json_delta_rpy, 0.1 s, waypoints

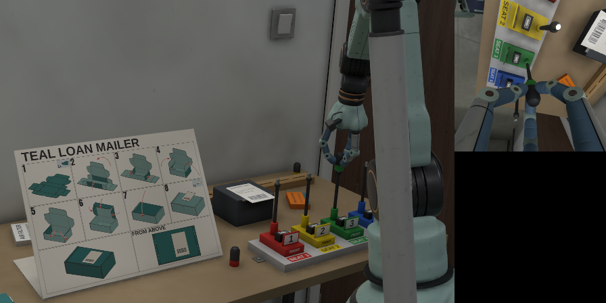R 198 -301 197, 8 -8 -99, 82 -57 11, 15, tips 0 -12 144, 15 8 145, -14 9 145. Base. Camera -342 1221 702, 47 -83 -30, -86 -50 5

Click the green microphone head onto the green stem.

{"arm": {"position": {"x": -0.1, "y": 0.1, "z": -10.1}, "rotation": {"roll": 0.2, "pitch": 0.1, "yaw": 0.0}, "grip": 0.00, "thumb": {"thumb_x": 0.0, "thumb_y": 19.0, "thumb_z": -11.8}, "index": {"index_x": -26.3, "index_y": -14.5, "index_z": -18.1}, "middle": {"middle_x": 27.6, "middle_y": -13.7, "middle_z": -18.8}}, "base": {"forward": 0.5, "left": 0.2, "turn_left": 0.0}}
